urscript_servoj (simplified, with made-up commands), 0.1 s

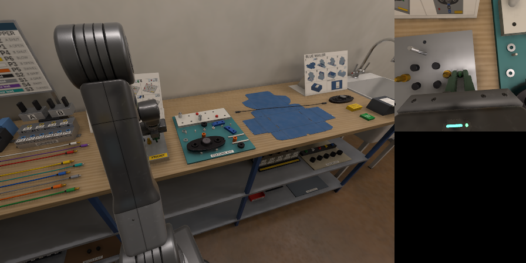R joints 8 34 96 -2 28 4, 576 -142 63, 37 -7 -93, -17 -98 0, 14. Torso joints 454. Camera -92 -39 627, 69 -35 -63, -45 -89 0
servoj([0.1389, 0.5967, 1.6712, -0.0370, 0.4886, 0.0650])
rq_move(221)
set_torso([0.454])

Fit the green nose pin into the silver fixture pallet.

servoj([0.1400, 0.6000, 1.6728, -0.0365, 0.4833, 0.0638])
rq_move(240)
